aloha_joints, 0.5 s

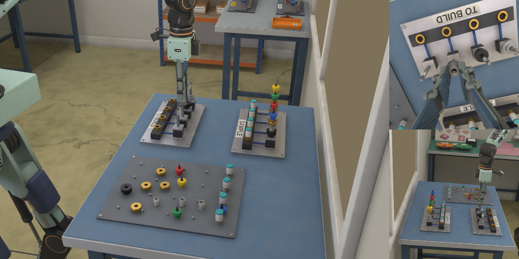R joints -14 45 34 90 -29 54 50, 468 333 113, 0 0 -100, -13 99 0, 17. Torso joints 399. Base. Camera 863 -750 673, -27 82 -51, 95 31 0
[-0.250, 0.789, 0.590, 1.567, -0.510, 0.940, 0.879, 0.12, 0.399, 0.000, 0.000, 0.000]

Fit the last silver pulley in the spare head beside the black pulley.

[-0.275, 0.848, 0.549, 1.579, -0.540, 0.865, 0.899, 0.07, 0.399, 0.000, 0.000, 0.000]
